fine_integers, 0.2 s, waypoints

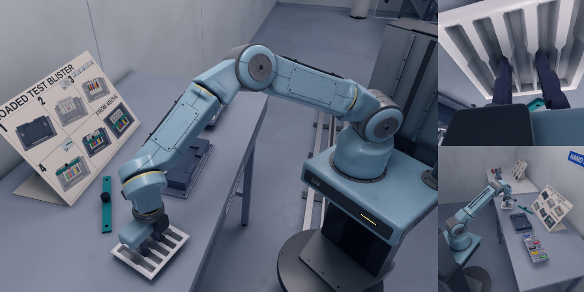R 687 -123 27, 0 0 -100, 94 34 0, 27. Base. Camera 860 364 680, -48 -64 -61, -80 60 0
68692,-12342,2707,18095,25647,10,2742,0,0,0

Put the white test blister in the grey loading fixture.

68448,-12679,6541,18588,25283,2,2158,0,1,0
